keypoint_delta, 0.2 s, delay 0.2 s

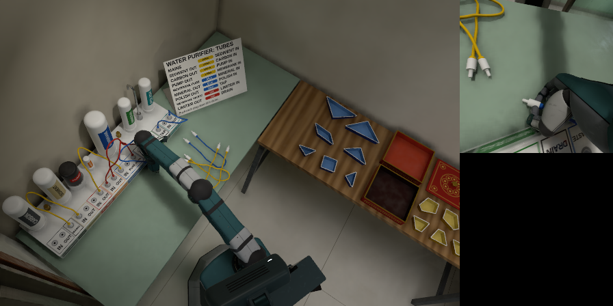R -175 1572 730, 5 87 49, 15 48 -86, 2, tips 18 35 105, 18 58 108, 6 45 65. Base. Camera 1580, 10 89 45, 99 -11 0

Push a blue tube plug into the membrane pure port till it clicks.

R500488500500503495499499503t502515493i504483489m500500498 B500500500
